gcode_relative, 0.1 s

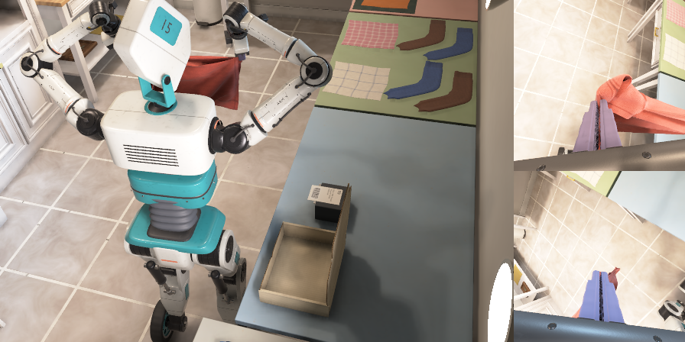R 404 -175 487, 50 13 -86, -80 -31 -51, 2. L 404 198 466, 47 -20 -86, 26 -90 35, 4. Base. Camera -1119 -631 1452, 69 20 -69, 21 -97 -7

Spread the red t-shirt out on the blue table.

T1 G91 G1 X0.0 Y0.0 Z0.0 A0.0 B0.0 C0.0 S0.0
T2 G91 G1 X0.0 Y0.0 Z0.0 A0.0 B0.0 C0.0 S0.0
M100 (base) 0.0 0.0 0.7
